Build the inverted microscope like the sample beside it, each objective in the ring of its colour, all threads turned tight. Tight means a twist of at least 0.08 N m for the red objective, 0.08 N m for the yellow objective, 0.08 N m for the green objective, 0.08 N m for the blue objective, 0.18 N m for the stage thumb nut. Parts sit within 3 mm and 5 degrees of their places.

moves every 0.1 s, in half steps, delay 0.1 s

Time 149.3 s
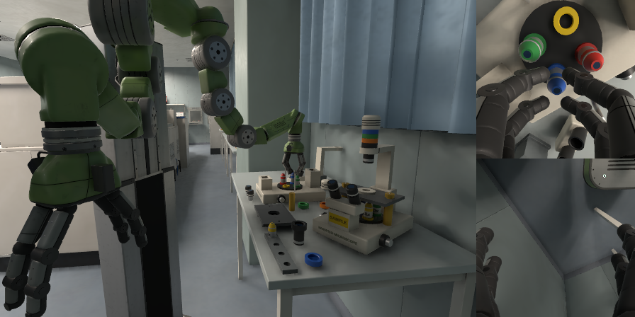C510 R449547324500600500538500592126t518426647i518574647m482574647r482426647e437501398 L565569545500600500409499542012t518514647i518486646m482486646r482514646e502522504

L498498501499382498500
L498498501500380500500
L497500499500380500500
L497498499500390500500
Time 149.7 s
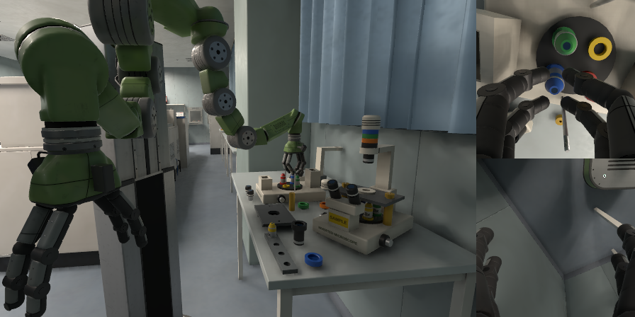C510 R449547324500600500538500592126t518426647i518574647m482574647r482426647e437501398 L565569545500600500409500459012t518514647i518486646m482486646r482514646e502523505

L498498501500430500500
hold
L497500499500496500500
hold
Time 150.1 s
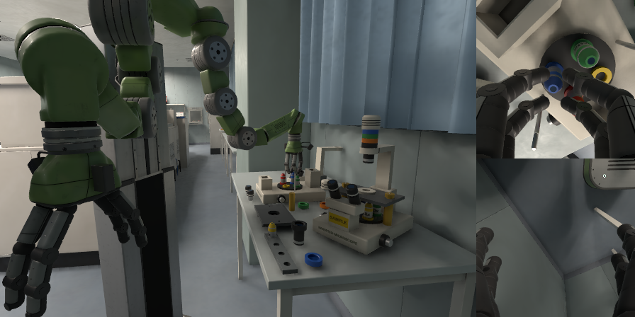C510 R449547324500600500538500592126t518426647i518574647m482574647r482426647e437501398 L565569545500600500442500418012t518514647i518486646m482486646r482514646e502523505

hold
L497510499t500497500i500502500m500502500r500498500
L498520501t500495500i500505500m500504500r500495500
L497526505t500495500m500504500
L499524509499502498500t500495500i500505500m500504500r500495500
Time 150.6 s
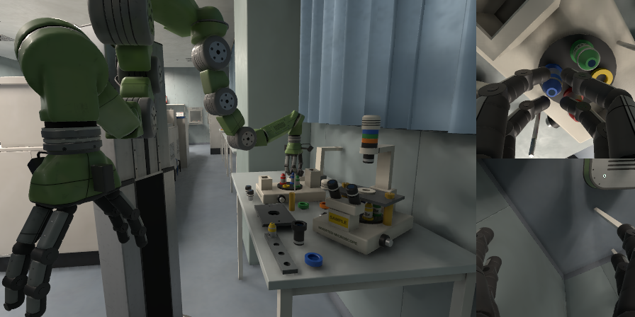C510 R449547324500600500538500592126t518426647i518574647m482574647r482426647e437501398 L565571545499600500442499418008t518511647i518487647m482487646r482512647e502524504

L497518505499510498500t500495500i500505500m500505500r500495500
L497508503502526499500t500496500i500505500r500495500
L496502501502562499500i500504500m500505500
L496500501500596500500t500496498i500505498m500504498r500495498
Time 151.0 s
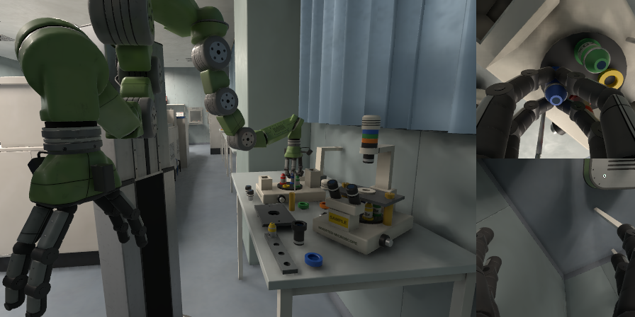C510 R449547324500600500538500592126t518426647i518574647m482574647r482426647e437501398 L566575546500600499438500421000t519507647i518492647m482492647r482507647e502524505

L496498501500614500500t500491496i500513494m500511495r500488494
L498498501500616500500t500486493i500520490m500518491r500481490
L498498501500618500500t500483491i500525486m500523488r500476487
L498498501500618500500t499483491i500526485m500523487r500476486
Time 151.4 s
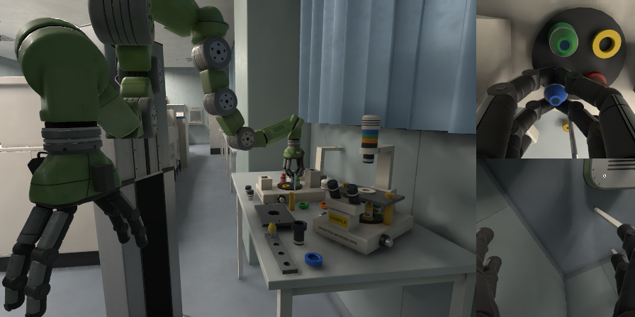C510 R449547324500600500538500592126t518426647i518574647m482574647r482426647e437501398 L566575546500600500401500489000t519504646i518493647m482494646r482505646e501524505

L498498501500616500500
L498498501500616500500
L498498501500616500500
L498498501500616500500t500484491
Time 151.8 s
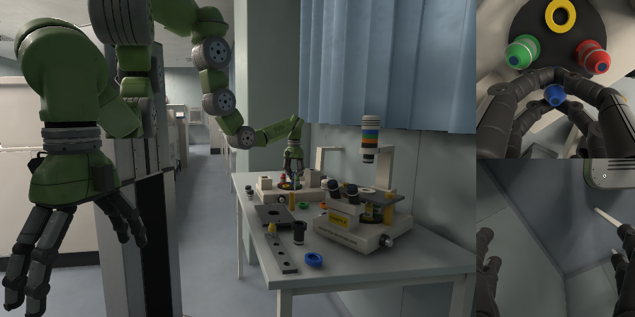C510 R449547324500600500538500592126t518426647i518574647m482574647r482426647e437501398 L565575546500600500419500559000t519503646i518493647m482494646r482505646e501523505

L498498501500616500500
L497498499500618500500
L497498499500618500500
L497498499500616500500
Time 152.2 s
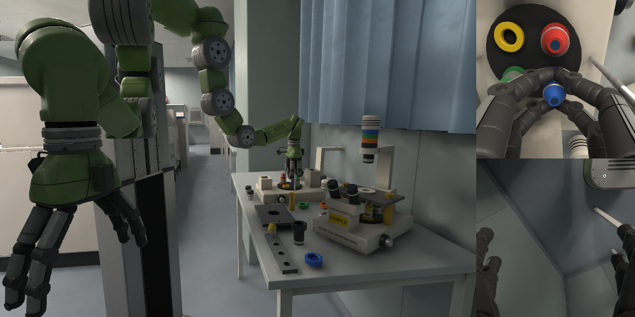C510 R449547324500600500538500592126t518426647i518574647m482574647r482426647e437501398 L565575546500600500502500600000t519503646i518493647m482494646r482505646e501522504

L497498499500616500500
L497498499500618500500
L496498499500618500500
L496498499499616498500
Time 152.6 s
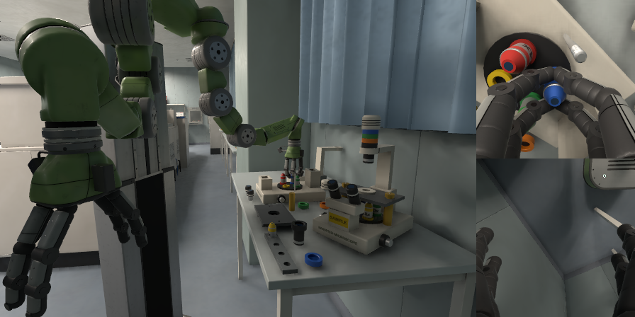C510 R449547324500600500538500592126t518426647i518574647m482574647r482426647e437501398 L566575546500600500576500565000t519503646i518493647m482495646r482505646e501521504

L496498499499616498500
L496498499500616500500
L496498499500616500500
L496498501500616500500
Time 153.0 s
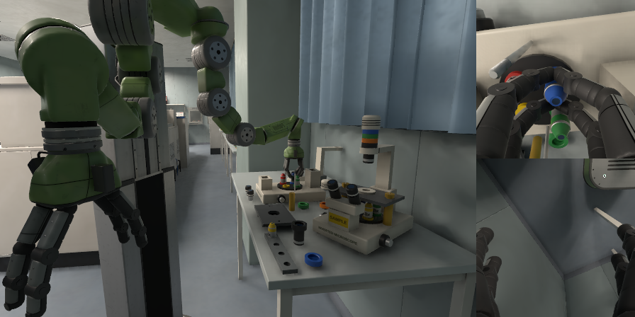C510 R449547324500600500538500592126t518426647i518574647m482574647r482426647e437501398 L565575546500600500599500486000t519503646i518493647m482495646r482505646e501519504

L498498501500618500500e500498500
L498498501500618500500
L497498499500616500500
L497498499500608500500
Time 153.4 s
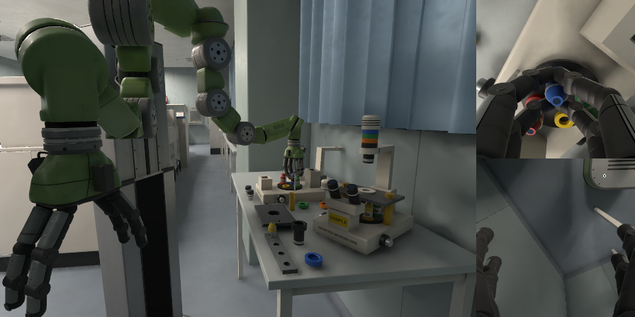C510 R449547324500600500538500592126t518426647i518574647m482574647r482426647e437502398 L565575546500600500563500422000t519503646i518493647m482495646r482505646e501518504

L497498499500570500500
L496498499500528500500
Lt499486493i500522488m500519490r500480489
Lt499485491i500524486m500522488r500477487
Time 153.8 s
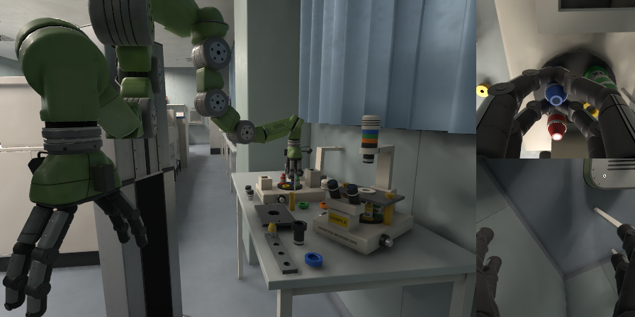C510 R449547324500600500538500592126t518426647i518574647m482574647r482426647e437501398 L565575546500600500505500400000t519503646i518493647m482495646r482505646e501517504

Lt499484491i500525486m500522487
L497488497t499490494i500518490m500516491r500484491
L498478494499490498500t500502498i500504496m500502497r500498497
L498470494499452498500t500510500i500494499m500492500r500508500
L498470494500408500500t500509501i500492500m500492501r500509501
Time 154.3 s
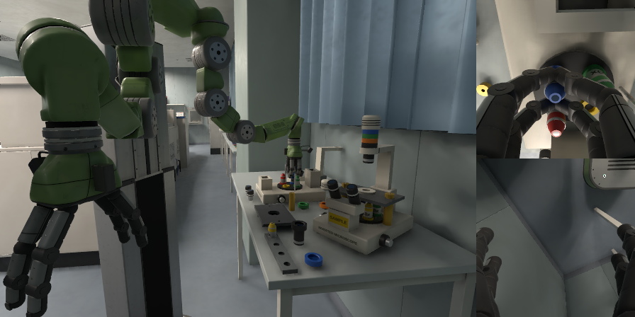C510 R449547324500600500538500592126t518426647i518574647m482574647r482426647e437501398 L565573545500600500507500400000t519505646i518493646m482494646r482505646e501517504

L499478496500386500500
L499486498500382500500i500496501
L498494501500382500500
L498498501500382500500
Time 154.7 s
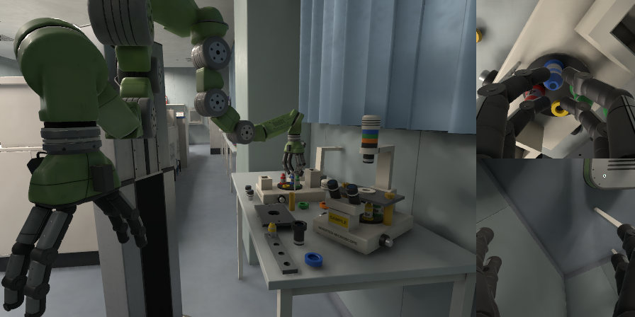C510 R449547324500600500538500592126t518426647i518574647m482574647r482426647e437501398 L565569545500600500565500424011t519513647i518487646m482487646r482513647e501518504

L498500501500382500500
L498498501500382500500
L497498499500382500500
L497498499500380500500
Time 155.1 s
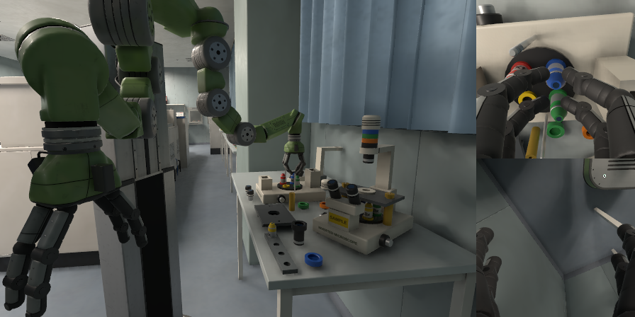C510 R449547324500600500538500592126t518426647i518574647m482574647r482426647e437501398 L565569545500600500599500511012t519514647i518486646m482486646r482514647e501519504

L497498499500380500500
L500498500500382500500
L500498500500382500500
L498500501500382500500
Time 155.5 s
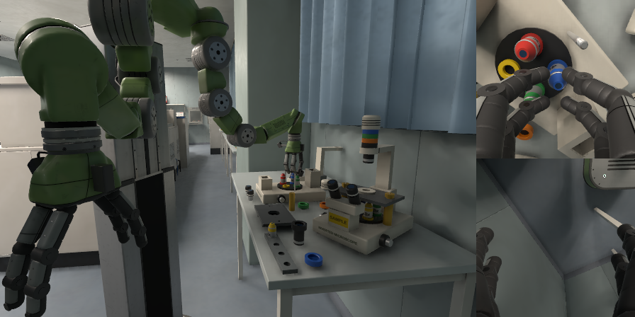C510 R449547324500600500538500592126t518426647i518574647m482574647r482426647e437501398 L565569545500600500565500576012t519514647i518486646m482486646r482514647e502521504

L498500501500382500500
L497498499500382500500
L497498499500380500500
L497498499500380500500
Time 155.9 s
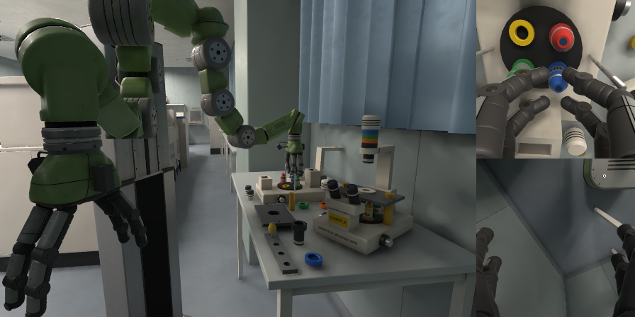C510 R449547324500600500538500592126t518426647i518574647m482574647r482426647e437501398 L566569545500600500474500597012t519514647i518486646m482486646r482514647e502522505

L498498501500380500500
L498498501500382500500
L497500499500382500500
L498498501500382500500
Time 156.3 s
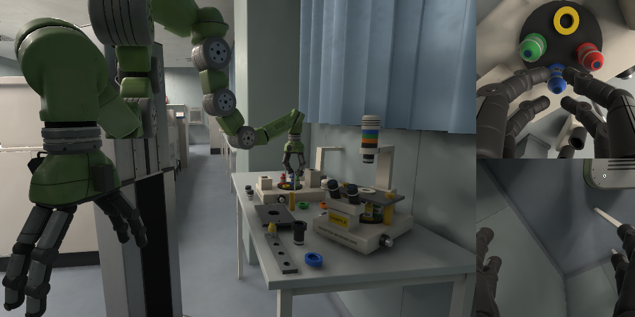C510 R449547324500600500538500592126t518426647i518574647m482574647r482426647e437501398 L565569545499600500410500543012t519514647i518486646m482486646r482514647e502523505

L498498501502382499500
L497498499502380499500
L497498499500380500500
L498498501499390498500
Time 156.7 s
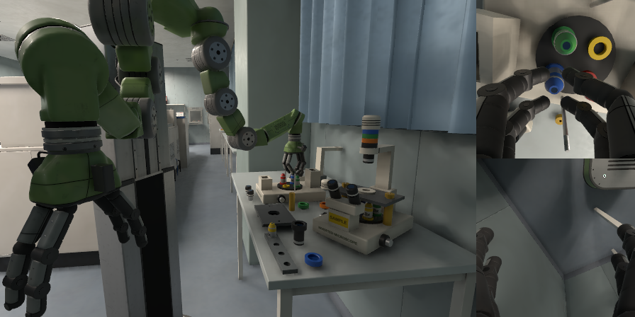C510 R449547324500600500538500592126t518426647i518574647m482574647r482426647e437501398 L565569545499600500405500469012t519514647i518486646m482486646r482514647e502524505

L498500501499430498500
L498498501500472500500
hold
L497498499
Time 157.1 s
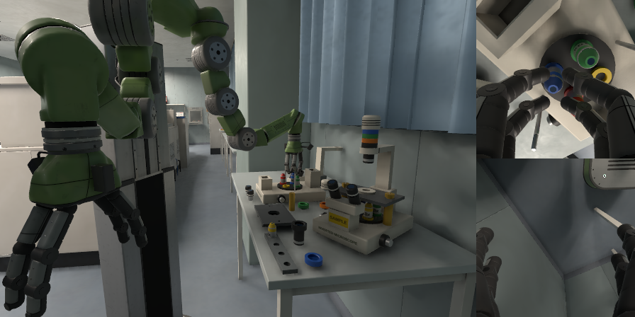C510 R449547324500600500538500592126t518426647i518574647m482574647r482426647e437501398 L565569545500600500443500418012t519514647i518486646m482486646r482514647e502524505

hold
hold
L497510499t500494500i500505500m500505500r500495500
L498522501
L499526504t500494500i500505500m500505500r500494500
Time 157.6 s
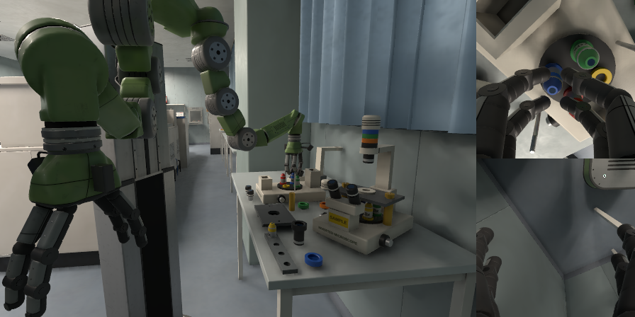C510 R449547324500600500538500592126t518426647i518574647m482574647r482426647e437501398 L565570545500600500443500418010t519513647i518487647m482487647r482513647e502524505

L498524507500502500500t500495500i500505500m500505500r500494500
L496518506500512500500i500505500m500505500r500494500
L497510503501528497500t500499500i500503500m500502500r500498500
L496504501501562497500t500492497i500510496m500510496r500490496
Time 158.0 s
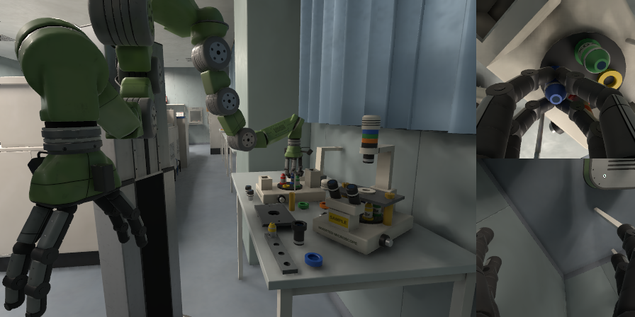C510 R449547324500600500538500592126t518426647i518574647m482574647r482426647e437501398 L565575546500600500438499422000t519506647i518492647m482493647r482507648e502525505

L496500501500596500500t500487494i500516492m500516492r500483491
L496498501500612500500t499486493i500520490m500519490r500480489
L498498501500616500500r500481490
L498498501500616500500t499486492i500522488m500521489r500479488
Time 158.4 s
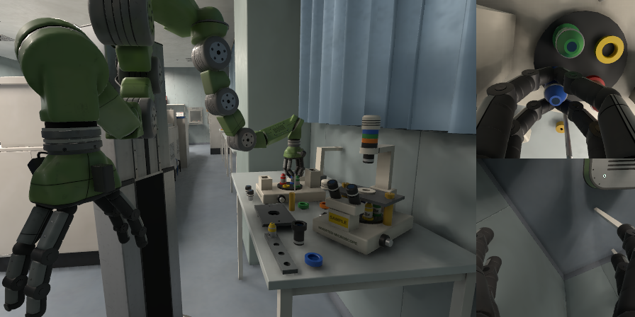C510 R449547324500600500538500592126t518426647i518574647m482574647r482426647e437501398 L565575546500600500402500479000t519503646i518493647m482494646r482505647e502525505

L498498501500616500500t500485492i500524487m500522488r500477487
L498498501500616500500t500485491m500523487
L498498501500618500500i500524486
L498498501500618500500t499484491r500476486
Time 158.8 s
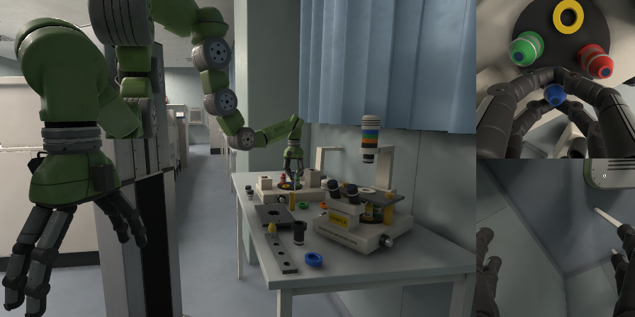C510 R449547324500600500538500592126t518426647i518574647m482574647r482426647e437501398 L565575546500600500419500559000t519503646i518493647m482495646r482505646e502524505

L498498501500618500500i500525485m500524486
L498498501500616500500i500525486
L497498499500616500500
L497498499499618498500
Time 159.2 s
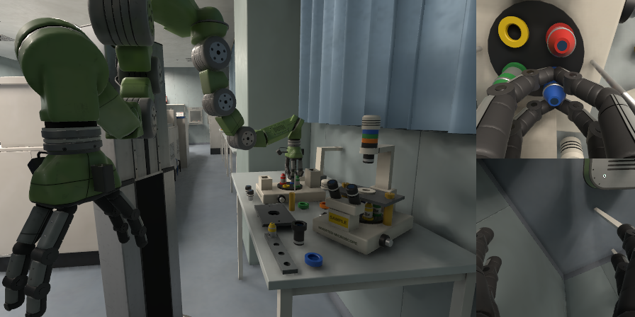C510 R449547324500600500538500592126t518426647i518574647m482574647r482426647e437501398 L565575546499600500481500598000t519503646i518493647m482495646r482505646e502523505

L497498499499616498500
L497498499500616500500
L497498499500618500500
L497498499500618500500
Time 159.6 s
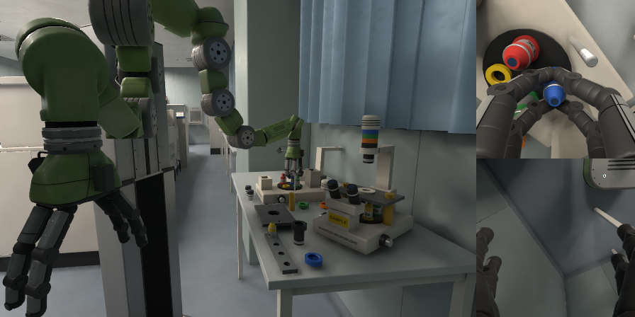C510 R449547324500600500538500592126t518426647i518574647m482574647r482426647e437501398 L566575546500600500569500572000t519503646i518493647m482495646r482505646e501522505

L496498499500616500500
L496498499500616500500
L496498499499616498500
L496498501499616498500
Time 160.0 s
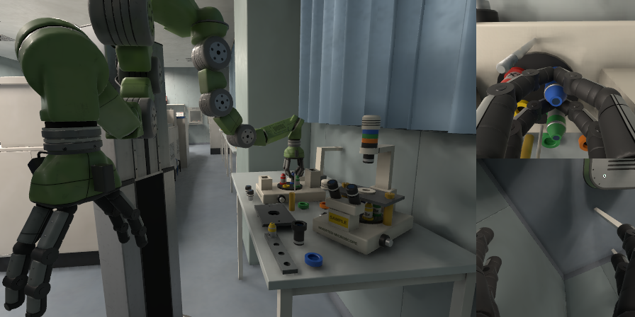C510 R449547324500600500538500592126t518426647i518574647m482574647r482426647e437501398 L565575546499600500600501496000t519503646i518493647m482495646r482505646e501521504

L496498499500616500500
L497498499500618500500r500475486
L498498501500618500500
L496498501499616498500
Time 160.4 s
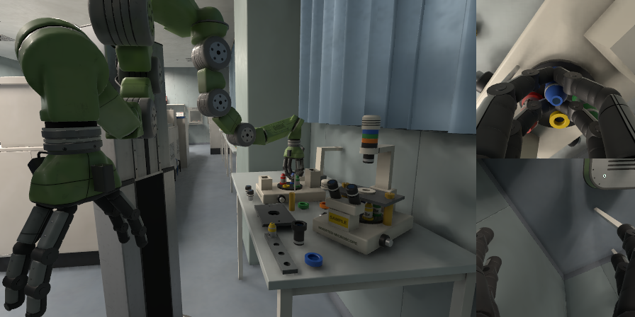C510 R449547324500600500538500592126t518426647i518574647m482574647r482426647e437501398 L565575546499600500563500422000t519503646i518493647m482495646r482505646e501520504

L496498499499608498500
L497498499500570500500
L497498499500528500500
hold
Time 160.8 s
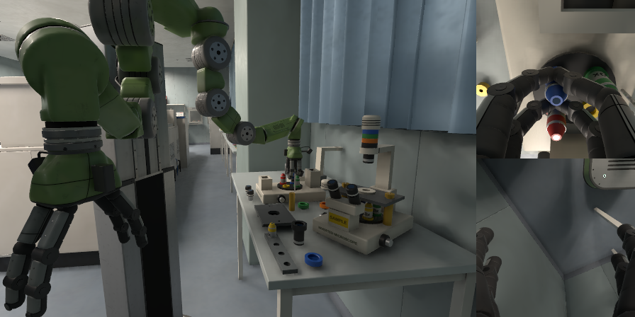C510 R449547324500600500538500592126t518426647i518574647m482574647r482426647e437501398 L565575546500600500506500400000t519503646i518493647m482495646r482505647e501518504

Lt500489495i500518491m500517492r500482491
L497496499t500488494i500519490m500517491r500481490
L497486497t499493496i500513493m500511494r500487493
L498478494500492500500t499503499i500502498m500500498r500500498
L498472494500452500500t499510500i500494500m500492500r500508500
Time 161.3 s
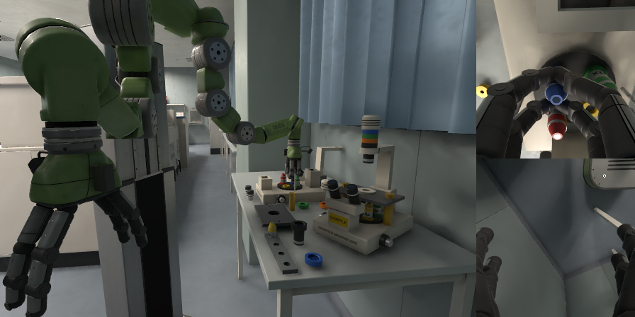C510 R449547324500600500538500592126t518426647i518574647m482574647r482426647e437501398 L565574546500600500505500400000t519504646i518493647m482494646r482505647e501518504

L498472494500408500500t500509500i500493500m500492500r500509500
L499478496500386500500i500493501
L499486498500382500500
L498492501500382500500
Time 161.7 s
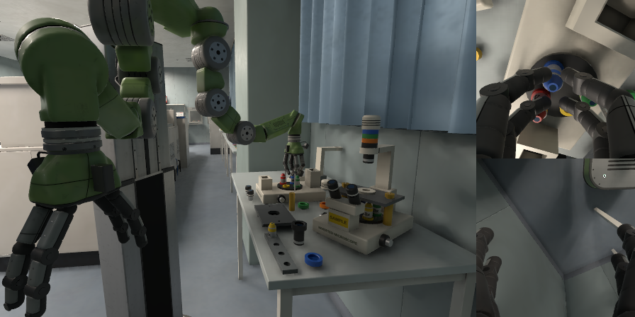C510 R449547324500600500538500592126t518426647i518574647m482574647r482426647e437501398 L565569545500600500556500417010t519513646i518487646m482487646r482513646e501518504

L498496501500382500500
L498500501500380500500
L498500501500380500500
L497498499500382500500
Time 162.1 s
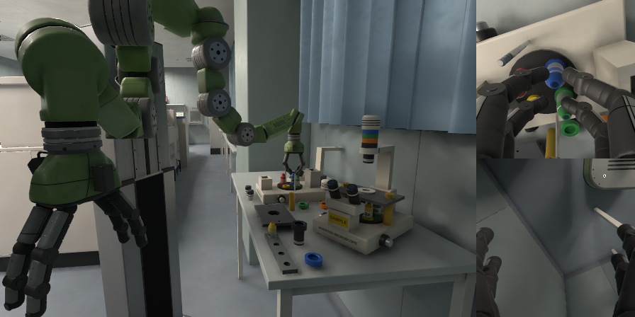C510 R449547324500600500538500592126t518426647i518574647m482574647r482426647e437501398 L565569545500600500598500479012t519514646i518486647m482486646r482514646e501520504

L497498499500382500500
L497498499500382500500
L498498501500382500500
L500498500500382500500
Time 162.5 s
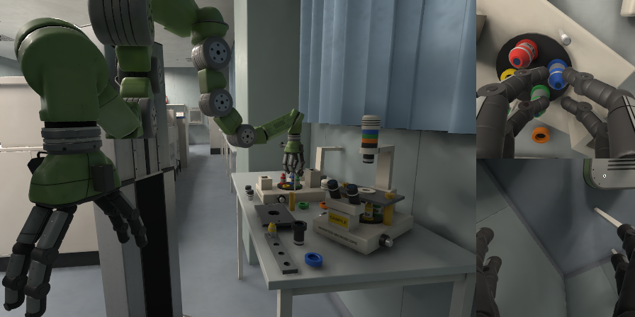C510 R449547324500600500538500592126t518426647i518574647m482574647r482426647e437501398 L565569545500600500580500561012t519514646i518486647m482486646r482514646e502521504

L498500501500380500500
L497500499500382500500
L497498499500382500500
L497498499500380500500
